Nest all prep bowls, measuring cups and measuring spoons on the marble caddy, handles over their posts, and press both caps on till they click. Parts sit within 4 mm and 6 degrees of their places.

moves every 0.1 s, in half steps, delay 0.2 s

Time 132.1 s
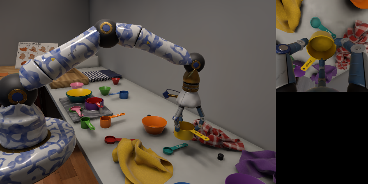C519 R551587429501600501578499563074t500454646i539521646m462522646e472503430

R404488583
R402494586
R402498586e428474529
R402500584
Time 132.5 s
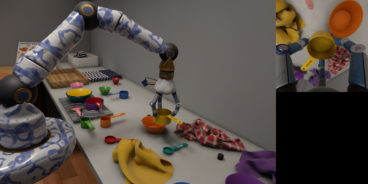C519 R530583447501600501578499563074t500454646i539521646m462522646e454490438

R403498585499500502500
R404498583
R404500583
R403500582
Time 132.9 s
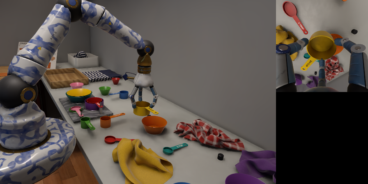C519 R508582466500600501578499563074t500454646i539521646m462522646e438484442

R404498583
R404498583e450502522
R404500583
R403500582499500502500
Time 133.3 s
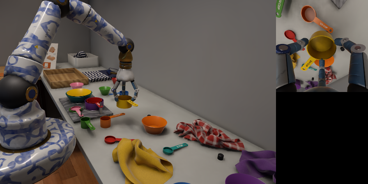C519 R487582484500600500578500563074t500454646i539521646m462522646e426482445

R403500582
R404500583
R405502581
R408508578e458526530
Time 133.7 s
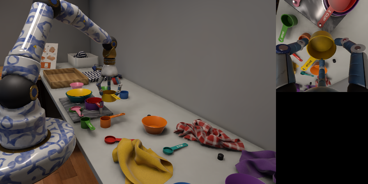C519 R465582503500600500578501563074t500454646i539521646m462522646e416484450

R418516570e463530533
R445526547e478526526
R473530523
R490518508
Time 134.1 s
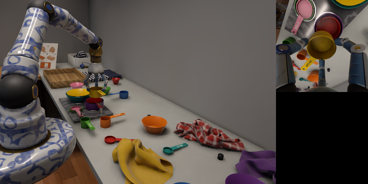C519 R445584520500600499578501563074t500454646i539521646m462522646e407489457

R499504502
hold
hold
R503500509502500501500
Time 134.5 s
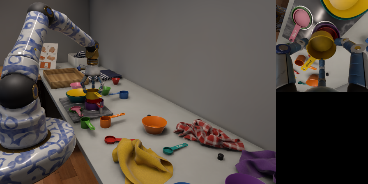C519 R441589523499600500578501563074t500454646i539521646m462522646e405492459

R506504521503502499500
R506514516
R501524506
R500528500
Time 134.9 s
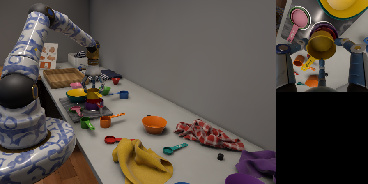C519 R442589526499600501578500562074t500454646i539521646m462522646e406493460

R500530500m513495498
R500530500
R500530500
R501528498
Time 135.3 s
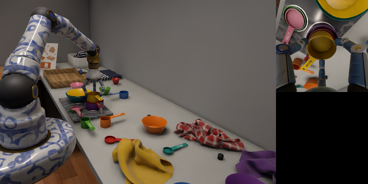C519 R442595526500600501578500562074t500454646i539521646m462522646e406496463

R501522498
R498512499
R500504500
R500500500
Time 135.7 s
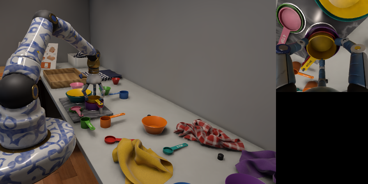C519 R442601526499600501579500562074t500454646i539522646m462522646e407499465

hold
Rt500506500i490495499m509496499
Rt500502500i497498500m503499500
Rt500499500i501500500m499500500
Rt500499500i501501500m499501500
Rt500498500i501501500m498501500
Rt500498500i502501500m498501500
Rt500495500i505503500m494503500
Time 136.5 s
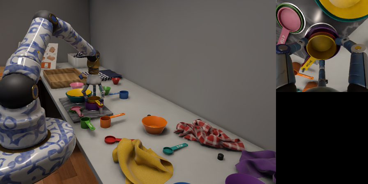C519 R442602526500600501578500562077t500452646i541522647m461523647e407499465

Rt500495500i506504500m493504500
hold
hold
R500498500
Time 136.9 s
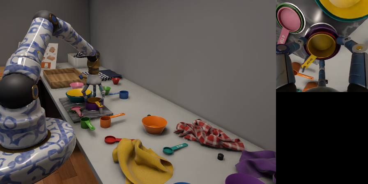C519 R442602526500600501578500562086t500448646i544525647m456525647e407499465

R500488500
R500478500
R500474500
R500476500
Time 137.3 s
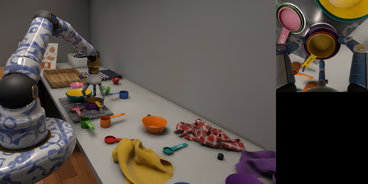C519 R442601526500600501578500562091t500446646i547526647m453527646e407498464

hold
R501496498
hold
hold
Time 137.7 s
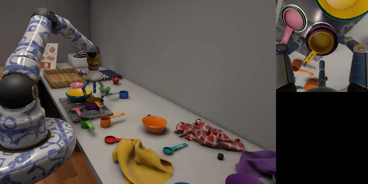C519 R442596526500600501578500562091t500446646i547526647m453527646e407496463

R507484493499502502500t500503500i497499500m503499500
R519470482497504501500t500509500i493496500m507496500
R543474457495506497500t500513500i490494500m510494500e504480483
R566484433493510496500t500512500i490494500m510494500e511480483
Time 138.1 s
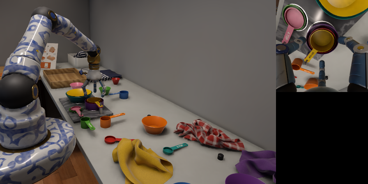C519 R443594525499600501579500561089t500448646i546526647m454527646e407496462

R578492422491512496500t500512500i489494500m510494500
R584498417491512496500t500501500i498499500m502499500
R587500416489512495500t500505499i493497499m506496499
R585500415490512493500t500503500i497498500m503498500
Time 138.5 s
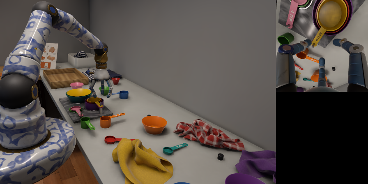C519 R458591510502600495583501555061t500463646i534519647m466520647e410491458

R584500417490512493500i496498500m504498500
R585498415490512493500t500501500i498499500e528500497
R585500415490514493500t500504499i493496498m507496498e530504498
R583500414490514493500t500501500i499499500m501499500e535506497
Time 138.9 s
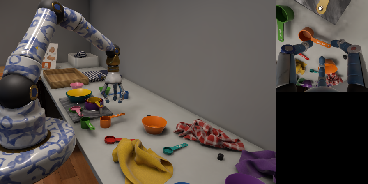C519 R477591491505599488588501547054t500466646i530517647m469518646e418489455

R585500415490512493500t500504500i495497499m504497499e537508498
R584500417490512493500t500499501i503501501m498501501e540510500
R584500417493512493500e543512500
R585500415493512493500i503502501
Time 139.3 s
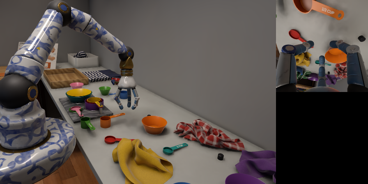C519 R496591472508598481593500538046t500468646i526515646m473516646e426490455

R585500415491512492500
R585500415491512492500t500499500
R585500415491512492500
R583500414492510490500
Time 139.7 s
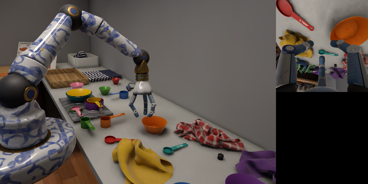C519 R515591453510596474596498529051t500467647i529517647m471517646e437493454

R582500415492510490500
R584500417492512490500e557536490
R585502415492512490500
R585502415492512490500
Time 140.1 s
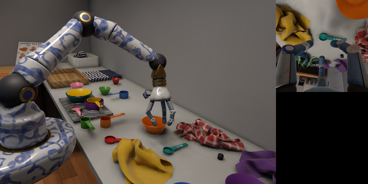C519 R534591433513594467598493520051t500466647i529517647m471517646e450498451

R584500417492510490500
R584500417493510488500
R584502417493510488500
R584502417493510488500
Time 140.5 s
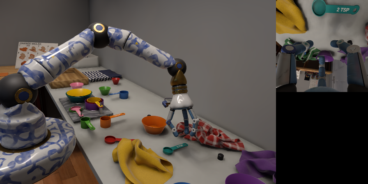C519 R553591414516590460599488512051t500466647i529517647m471517646e464508446

R579504420493510488500
R571506429495508489500
R552514450496506492500
R530518472
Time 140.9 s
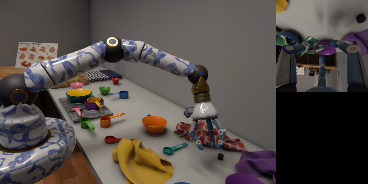C519 R571592396518587454598482504051t500466647i529517647m471517646e479519436

R514512490
hold
hold
hold
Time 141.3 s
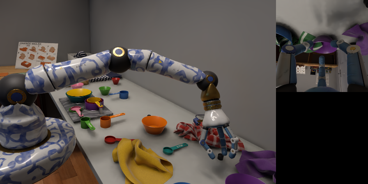C519 R577594390519586452598480503051t500466647i529517647m471517646e485527428

R500500500501500498500
R501502498
R507512490
R513524477
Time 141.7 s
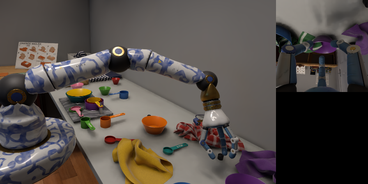C519 R577594390520586453598479503051t500466647i529517647m471517646e485526429

R514538471
R512546474
R508548484
R503548495
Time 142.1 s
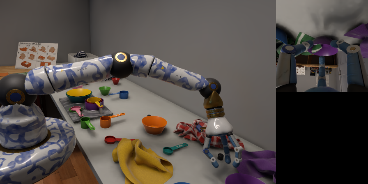C519 R579601385520586453598479502051t500466647i529517647m471517646e487531425

R500546500e500530507
R498538503
R490522515
R483510529
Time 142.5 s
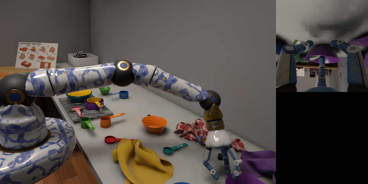C519 R580611384520586453598479503051t500466647i529517647m471517646e489538424

R477502545
R473500552
R470498552502500501500
R470496552506500502500
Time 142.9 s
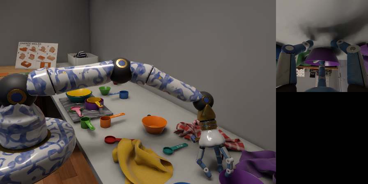C519 R576614391520586453598478503052t500466647i529517647m470517647e487537430

R472496553509500504500
R472496553508502506500
R472496553510502507500
R470496552511500505500
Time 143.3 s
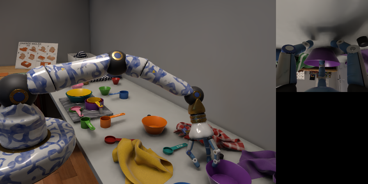C519 R570613403519588457598480502052t500466647i529517647m470517647e482531438

R471494551511500505500
R472496553513500506500
R473496552513500506500
R474494550513500506500
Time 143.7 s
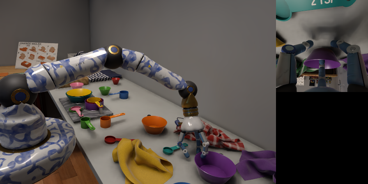C519 R563612415516592464599483500052t500466647i529517647m470517647e478526442

R477496542510500507500
R483496529507500504500
R491498518
hold
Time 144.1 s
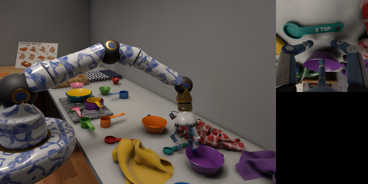C519 R558612426512595472599487499052t500466647i529517647m470517647e475522444

hold
hold
R501476496t500494500i505503500m496503500
R502452494t500489500i510506500m491505500e492478497
R502434494502502501500t500484500i514508500m486508500e491474496
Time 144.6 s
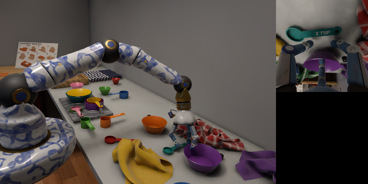C519 R557612427512596473599488499052t500466647i529517647m470517647e474521444

R504430493503504499500t500483500i516509500m484509500
R510446481507516500500t500482500i517509500m483510500
R517470468513528499500t500482500i517510500m483510500
R525488454517542499500t500482500i517510500m483510500
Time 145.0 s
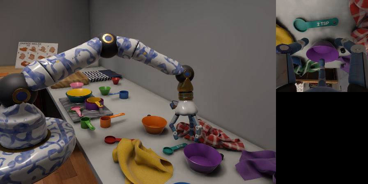C519 R557599426512596474599487498081t500451647i542524647m458524647e472515443

R529496445522554500500t500481500i516510500m484509500
R531500442523556501500t500483499i516509498m484509498
R529500445522552503500t500483496i515509495m485509495
R520502458517538504500t500485493i514508492m486508492
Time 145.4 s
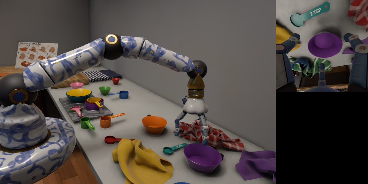C519 R562595417505599484593489466128t500428647i562536647m438536647e479517433

R513502473511524502500t500489494
R506500487504512501500t500493496
R502498497502504501500t500497498
R500500500
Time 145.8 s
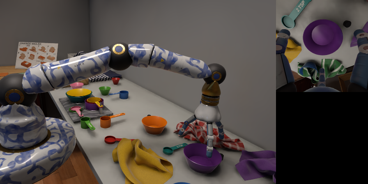C519 R567595408500600495579497438142t500409641i579546641m421545641e487523420

hold
R500502500t500508505i498499502m501500501
R502514501i496498503m503498503
R502530501
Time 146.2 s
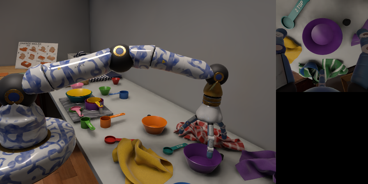C519 R567595407499600496578498437142t500405639i581547639m419547639e487524419

R503544499t500504502i495497503m504498503
R503552499t500503501i496497503m504497503
R502544501t500502501i496498503m504497503
R500530500t500502501i497498502m504498503
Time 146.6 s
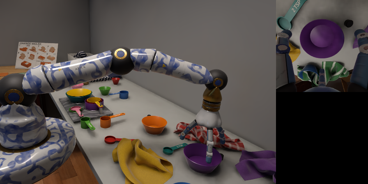C519 R568601407499600496578498437142t500413644i578545642m422545642e488527419

R500514500i496498503m504498503
R500504500t500502501i496497502m505498502
Rt500502501i496498502m505497502
R500498500t500503501i495497501m505497501
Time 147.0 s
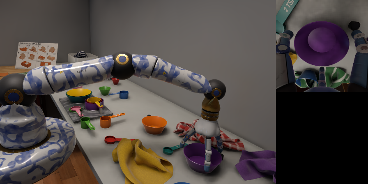C519 R568608408499600496578498437142t500416646i574543645m426543645e489530419

Rt500504500i495497500m505497500
Rt500504500
Rt500504500i496498500m504498500
Rt500504500i496498500m504497500
Rt500499500i496498500m501500500
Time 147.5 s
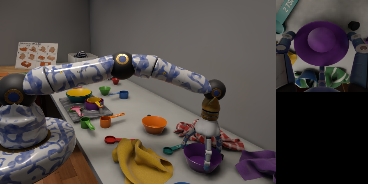C519 R568608408499600496578498437137t500422646i565538647m434538646e489530419

Rt500502501i497498501m504497501
Rt500506503i492496503m509495503
Rt500510503i491495503m512493503
Ri490494503
Rt500508502
hold
R500496500
R500478500
R496454502
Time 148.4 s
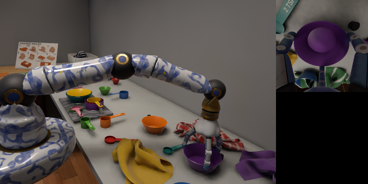C519 R568608408499600496578498437134t500423647i564537647m436537647e489530419

R483428515500496500500
R465410532500490500500e462428539
R442416548498486499500
R425432563500482500500
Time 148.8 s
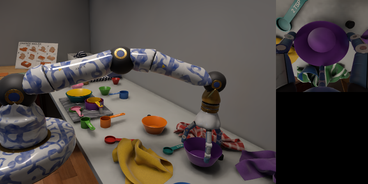C519 R566599409500600496578498438134t500423647i564537647m436537647e487523420

R414448572499478502500
R409464576499478502500
R406476580501478503500
R405482579501476503500
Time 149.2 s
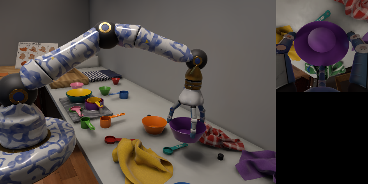C519 R551584422501600496586497449134t500423647i564537647m436537647e471504433

R405490579498476503500e420456531
R404494580498476503500e422464527
R404498580499476502500e426466518
R404498580501476503500e428468510
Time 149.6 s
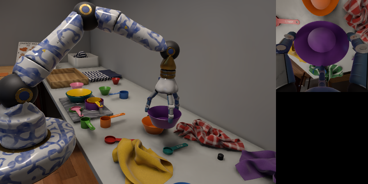C519 R530580439502600497594497465134t500423647i564537647m436537647e453491440

R404498580501476503500m511492503
R406500580499476502500
R405500579499478502500
R405498579499478502500
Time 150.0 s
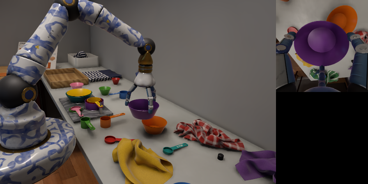C519 R509580457502600497599498483134t500423647i564537647m436537647e436483442

R405498579501476503500
R405500579502476501500
R408500578500476500500e453498510
R405498579499476502500e455502513
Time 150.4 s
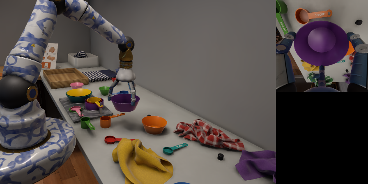C519 R488580474502600497600498501134t500423647i564536647m435537647e424479442

R405500579501476503500e461504512
R406500577501476503500
R408500578500478500500
R406500580500478500500
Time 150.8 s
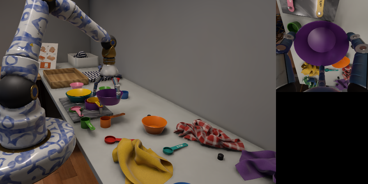C519 R467580492503600497598498520134t500423647i564536647m435537647e414479444

R405500579501476503500
R406500577501476503500
R411500573502478501500
R418500566500480500500
